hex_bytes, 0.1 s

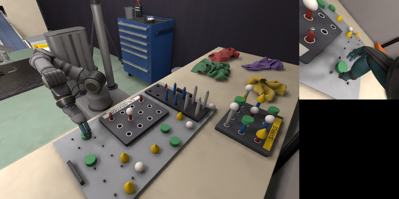R -262 462 403, 0 100 0, 64 0 -77, 50, tips 12 8 105, 20 71 106, 5 71 106. Base. Camera 514, -1 61 79, 100 1 0

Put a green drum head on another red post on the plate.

7FD8038418008008005EB800800800800800800800800800800800800
